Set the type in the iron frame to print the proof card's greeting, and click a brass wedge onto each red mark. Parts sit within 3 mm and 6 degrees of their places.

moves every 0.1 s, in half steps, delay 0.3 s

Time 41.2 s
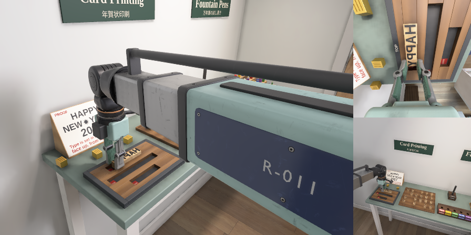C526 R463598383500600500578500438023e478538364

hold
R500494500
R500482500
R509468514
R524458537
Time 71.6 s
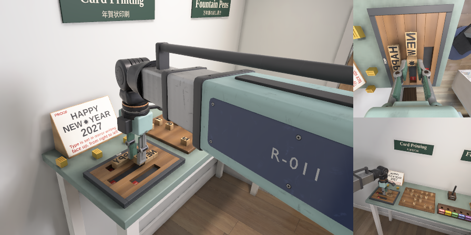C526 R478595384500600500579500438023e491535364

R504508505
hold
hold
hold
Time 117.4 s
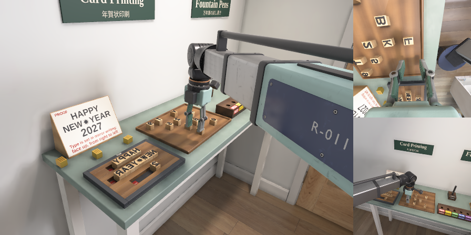C526 R519591425499600500577501436036e527532403

R559510585
R542516560499502498500
R525516533
R510512515
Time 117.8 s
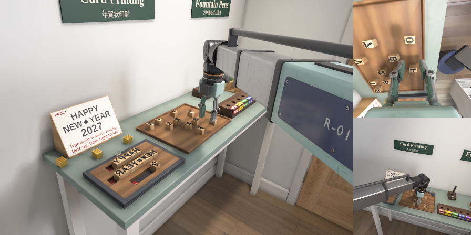C526 R532591444499600500576501435036e538533421

hold
hold
R500500500
hold
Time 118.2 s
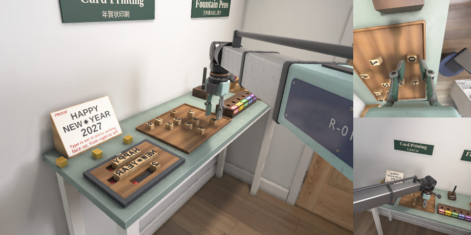C526 R539593454500600500575500434036e542535429

R500502500
R499514498
R499528498501498502500
R499528498
R500522500
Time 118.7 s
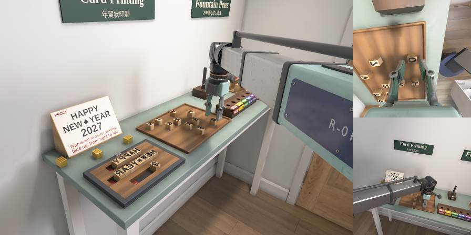C526 R539594454500600500575500434036e542535430

hold
hold
hold
R500500500499500498464
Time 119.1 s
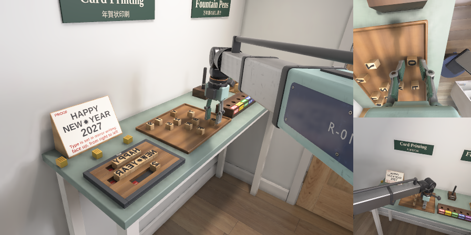C526 R539598454499600500576501435036e542538429

hold
hold
hold
hold
hold
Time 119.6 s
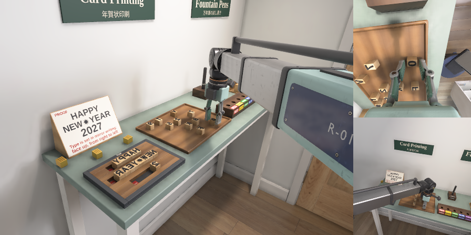C526 R539598454500600500576500435028e542539429

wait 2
R500488500
R498472496
R485454478
R469444453
R447454423
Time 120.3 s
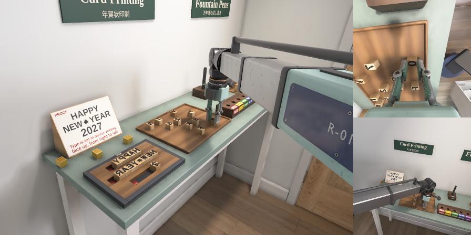C526 R539598454500600500576500435023e542539429

R432472400500498500500
R422490384
R417496378501498502500
R416498376
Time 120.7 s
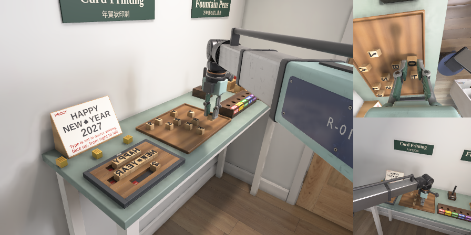C526 R536591450500600500576500435023e538532423

R417500378500498500500
R417500378
R417500378
R418500375498498501500
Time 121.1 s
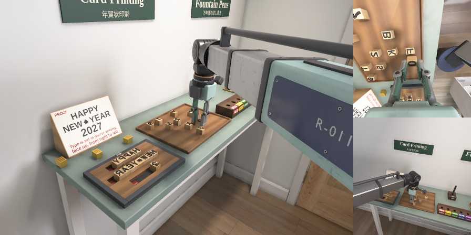C526 R523589431500600500576500435023e527530404

R418500375
R416500376499498503500
R417500378
R420502385500498500500
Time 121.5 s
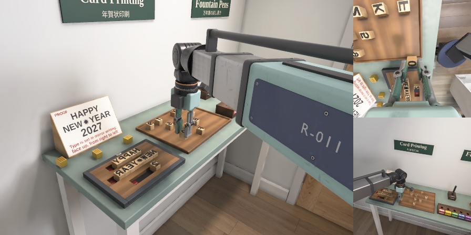C526 R508589409501600501577500436023e516530385

R429506394500498500500
R446512420
R465516446
R482512471
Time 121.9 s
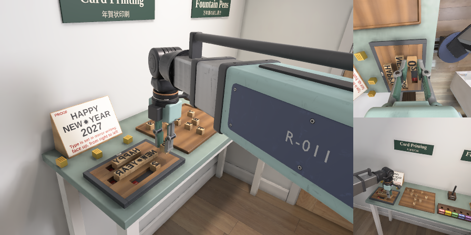C526 R494589389500600501578500437023e505530366

hold
R496502497
hold
hold
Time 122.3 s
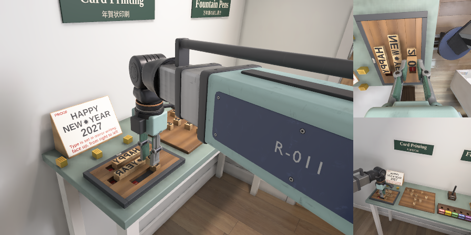C526 R487591378500600501578500438023e500532357

hold
R500510500
R500518500
R500526500
R500526500
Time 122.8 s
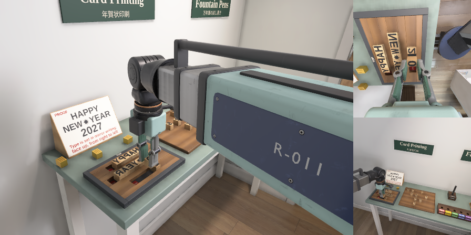C526 R486591378500600501578500438023e499532356

R500526500
R501522502
R502518504
R504514505
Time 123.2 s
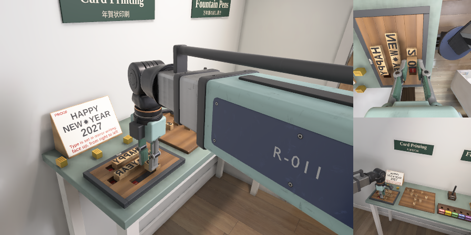C526 R486595378500600501578500438023e499535356

hold
R504504503
hold
hold
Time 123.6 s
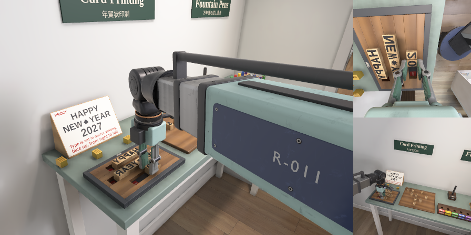C526 R486598378500600501578501438023e500538357

R501502502500498500510
R501502502500500500507
hold
R499500498500500500500
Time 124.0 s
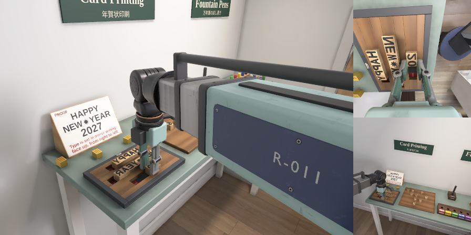C526 R487598378500600500578501438023e500538357

R499492498
R500482500
R502468514
R508458536
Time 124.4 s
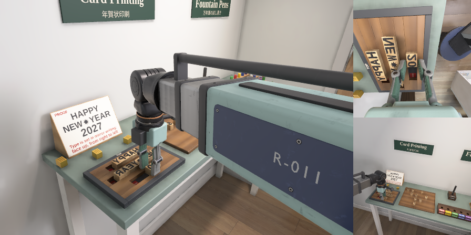C526 R487598379500600500578501438030e500538357

R516460570500500500506
R524474600
R529488621
R530496632500498500500
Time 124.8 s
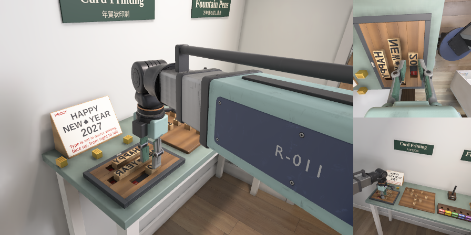C526 R487593382500600501579501438030e500535359

R532498636
R532500636
R534500635
R534500635
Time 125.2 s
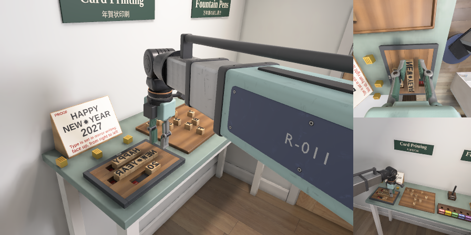C526 R491591398499600500579500438030e503532376

R534500635502498499500
R532500636
R530502632
R529504621
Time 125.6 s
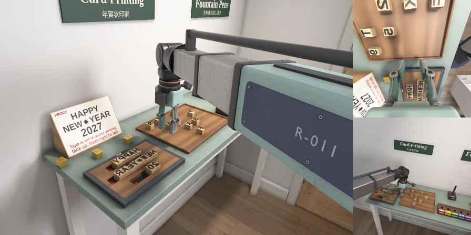C526 R498591423499600500579500439036e506532397

R524510600
R517516567500500500500
R509516538
hold
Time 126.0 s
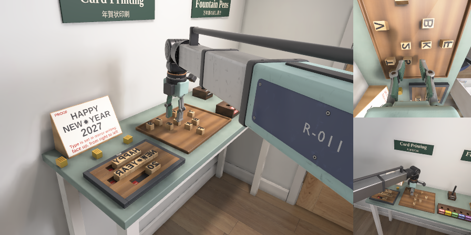C526 R502591442500600500580500440036e510533418

R503506505
R501502502
hold
hold
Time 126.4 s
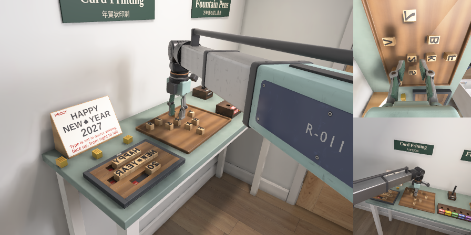C526 R505593451500600500580500440036e512535427

R499514498500498500500
R499528498500496500500
R499530498
R500522500
hold
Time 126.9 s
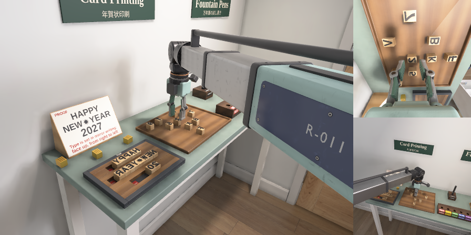C526 R505595451500600500580500440036e512535427

hold
R500502500
R500502500500500500464
hold
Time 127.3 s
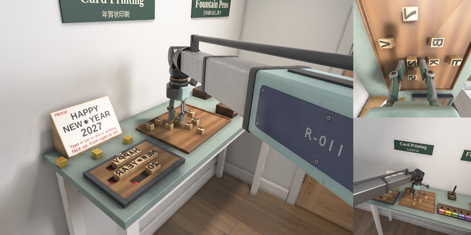C526 R505598451500600500581500441036e512539427

R500500500
hold
hold
hold
hold
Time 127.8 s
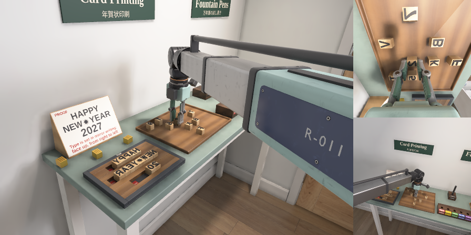C526 R505598451500600500581500441023e512539427

hold
R500488500
R498472496
R492454475
R486444449
R478454413500502500500
R470472383
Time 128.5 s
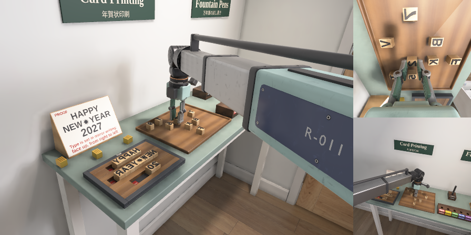C526 R505597451500600500581500441023e512538427

R464488366
R462496361500502500500
R461500359
R463500358
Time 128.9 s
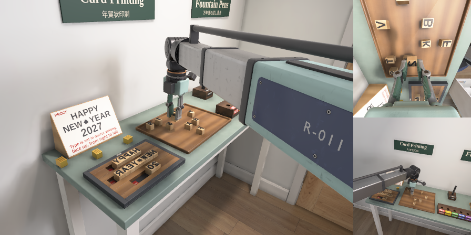C526 R502590442500600500580500441023e509531415

R463500358498502501500
R463500358
R463500358
R463500358500502500500
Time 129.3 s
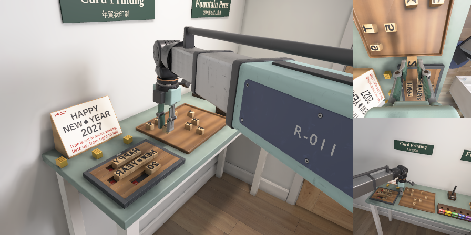C526 R495589416500600501580501440023e505530393

R464502366
R468506378500502500500
R475512407
R484516439
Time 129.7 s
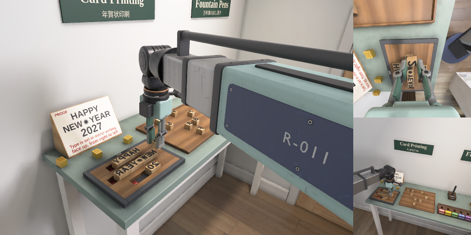C526 R488589393500600501579501439023e500530370

R492512469
hold
hold
hold
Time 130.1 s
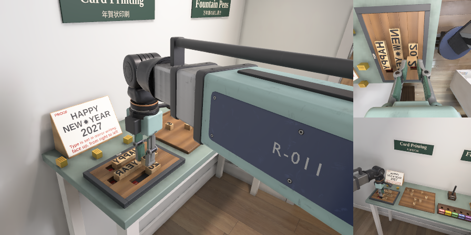C526 R484590376500600501579501438023e498531355

hold
R500510500
R500520500
R500526500
R500528500
